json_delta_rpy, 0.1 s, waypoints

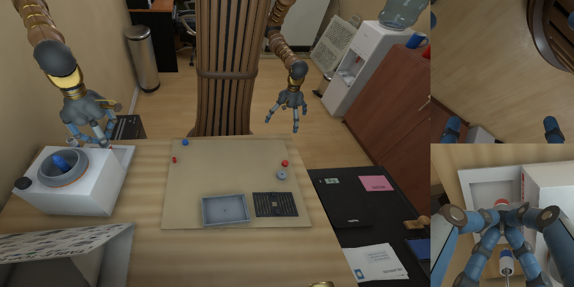R 556 -485 957, 0 0 -100, 62 -79 0, 17, tips 0 -19 179, 18 1 178, 1 18 179, -18 1 178. L 200 323 752, 0 11 -99, 20 -97 -10, 195, tips 0 110 179, 110 0 179, 0 -110 179, -110 0 179. Base. Camera 1036 -111 1492, -65 4 -76, 1 100 4

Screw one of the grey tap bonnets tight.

{"right": {"position": {"x": -0.4, "y": -0.5, "z": -2.9}, "rotation": {"roll": -0.1, "pitch": 0.3, "yaw": -33.8}, "thumb": {"thumb_x": 0.0, "thumb_y": 0.3, "thumb_z": -0.1}, "index": {"index_x": 2.1, "index_y": -0.1, "index_z": 2.0}, "middle": {"middle_x": -2.0, "middle_y": 1.9, "middle_z": 0.9}, "ring": {"ring_x": -1.9, "ring_y": -0.9, "ring_z": 2.0}}, "left": {"position": {"x": 0.2, "y": 0.5, "z": -0.4}}, "base": {"forward": -0.3, "left": -0.4, "turn_left": 0.0}}
